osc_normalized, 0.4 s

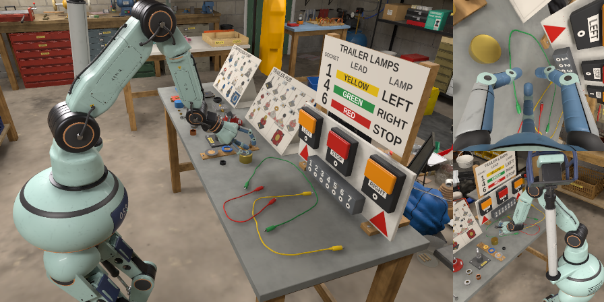R 497 269 925, 77 13 -63, 48 -78 41, 26, tips 0 -21 146, 19 11 146, -18 10 147. Base. Camera 430 -835 1545, -2 87 -50, 100 2 1

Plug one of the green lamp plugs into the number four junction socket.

[0.018, -0.187, -0.055, -0.081, -0.319, -0.821, 0.73, 0.000, 0.002, 0.010, 0.001, 0.002, 0.010, -0.015, 0.011, 0.007, 0.000, 0.000, 0.000]
